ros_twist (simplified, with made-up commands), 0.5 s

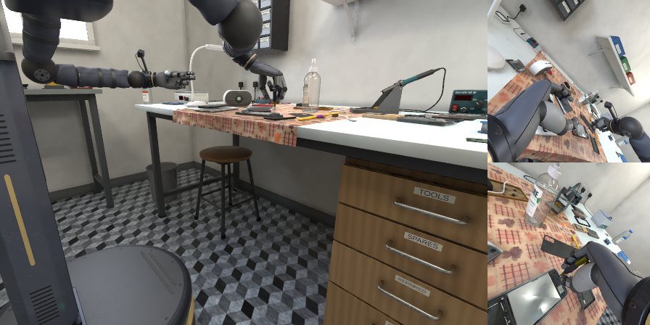R 598 -129 817, 14 -11 -98, 68 -72 18, 11, tips 15 33 124, 24 58 126, 6 59 125, -10 40 66, -22 40 59. L 470 230 905, 29 -96 0, -96 -29 0, 35, tips 15 -22 124, 24 -72 125, 6 -72 125, -10 -40 66, -22 -39 59. Base. Camera -69 -724 856, 63 72 -29, 75 -66 0

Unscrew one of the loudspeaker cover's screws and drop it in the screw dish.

right_twist: {linear: {x: 0.000, y: 0.000, z: 0.000}, angular: {x: 0.00, y: -0.01, z: 0.02}}
right_gripper: {position: 0.000}
right_thumb: {thumb_x: 0.004, thumb_y: 0.038, thumb_z: -0.014}
right_index: {index_x: -0.005, index_y: -0.019, index_z: -0.007}
right_middle: {middle_x: -0.002, middle_y: -0.016, middle_z: -0.008}
right_ring: {ring_x: 0.000, ring_y: 0.000, ring_z: -0.008}
right_little: {little_x: 0.002, little_y: 0.000, little_z: -0.006}
left_twist: {linear: {x: 0.000, y: 0.000, z: 0.000}, angular: {x: 0.00, y: 0.00, z: 0.00}}
left_gripper: {position: 0.035}
left_thumb: {thumb_x: 0.000, thumb_y: 0.000, thumb_z: 0.000}
left_index: {index_x: 0.000, index_y: 0.000, index_z: 0.000}
left_middle: {middle_x: 0.000, middle_y: 0.000, middle_z: 0.000}
left_ring: {ring_x: 0.000, ring_y: 0.000, ring_z: 0.000}
left_little: {little_x: 0.000, little_y: 0.000, little_z: 0.000}
cmd_vel: {linear: {x: 0.000, y: 0.000}, angular: {z: 0.000}}
